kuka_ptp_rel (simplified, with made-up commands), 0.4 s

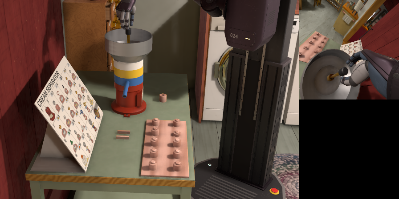R joints 31 114 -25 116 112 -51 0, 385 -378 367, 1 0 -100, 97 24 1, 39, tips 13 14 104, 20 65 105, 5 65 105, -8 33 55, -18 33 50. Torso joints 667. Base. Camera 1696 697 892, -72 -53 -45, -60 80 2

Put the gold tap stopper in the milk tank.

PTP_REL {A1 13.20, A2 7.13, A3 -7.80, A4 1.19, A5 8.82, A6 -5.42, A7 -7.30}
GRIP(38.7)
